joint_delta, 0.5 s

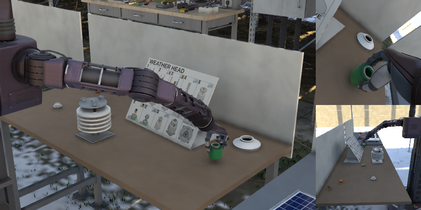R joints 82 56 -120 62 73 -21 43, 583 -445 60, 4 -1 -100, 96 -26 4, 44, tips 13 9 105, 20 66 106, 5 65 105, -8 34 49, -18 34 44. Torso joints 755. Base. Camera -593 -1301 791, 67 65 -36, 70 -72 -1

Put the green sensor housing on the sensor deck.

R533548524671342437609485t500513499i499493499m500494499r500501499l500501499
